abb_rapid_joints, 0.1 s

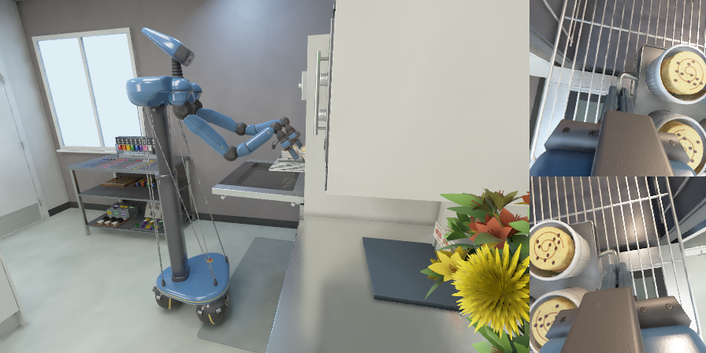R joints -7 37 86 -14 -91 22, 720 -178 273, 53 -19 -82, -33 -94 1, 8. L joints -6 57 46 8 -70 -15, 827 117 273, 53 -20 -82, -35 -94 0, 8. Torso joints 830. Base. Camera 358 -1762 663, 10 95 -30, 99 -11 -2
T_ROB_R: MoveAbsJ [-6.7,36.6,85.7,-14.0,-91.1,22.0], vmax, fine, tool0;
T_ROB_R: g_MoveTo 8.5;
T_ROB_L: MoveAbsJ [-6.4,57.0,46.5,8.1,-70.4,-14.8], vmax, fine, tool0;
T_ROB_L: g_MoveTo 8.5;
Set_torso [830.3];
Set_base [0.0,0.0,0.0];

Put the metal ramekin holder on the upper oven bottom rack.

T_ROB_R: MoveAbsJ [-6.9,36.5,85.9,-14.0,-91.6,22.3], vmax, fine, tool0;
T_ROB_R: g_MoveTo 0.4;
T_ROB_L: MoveAbsJ [-6.5,56.6,47.4,8.3,-70.9,-14.6], vmax, fine, tool0;
T_ROB_L: g_MoveTo 0.0;
Set_base [0.2,0.1,0.0];
